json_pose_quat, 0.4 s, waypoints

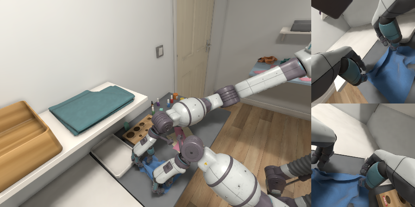R 865 192 67, 3 2 -100, 81 58 4, 20, tips 21 38 153, 30 78 154, 6 78 154. L 737 284 63, 3 3 -100, -79 -61 -4, 13, tips 21 -41 153, 30 -74 154, 6 -75 154. Base. Camera 624 604 755, 27 -78 -57, -96 -27 -9
{"right": {"position": [0.865, 0.192, 0.067], "rotation": [0.008, 0.457, 0.889, 0.017], "gripper": 0.020, "thumb": [0.021, 0.038, 0.153], "index": [0.030, 0.078, 0.154], "middle": [0.006, 0.078, 0.154]}, "left": {"position": [0.737, 0.284, 0.063], "rotation": [0.020, -0.897, 0.442, -0.008], "gripper": 0.013, "thumb": [0.021, -0.041, 0.153], "index": [0.030, -0.074, 0.154], "middle": [0.006, -0.075, 0.154]}, "base": [0.000, 0.000, 0.000]}

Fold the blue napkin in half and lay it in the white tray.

{"right": {"position": [0.867, 0.184, 0.084], "rotation": [0.007, 0.457, 0.889, 0.019], "gripper": 0.031, "thumb": [0.021, 0.031, 0.153], "index": [0.030, 0.085, 0.154], "middle": [0.006, 0.084, 0.154]}, "left": {"position": [0.734, 0.269, 0.080], "gripper": 0.024, "thumb": [0.021, -0.035, 0.153], "index": [0.030, -0.081, 0.154], "middle": [0.006, -0.081, 0.154]}, "base": [0.001, 0.000, 0.000]}
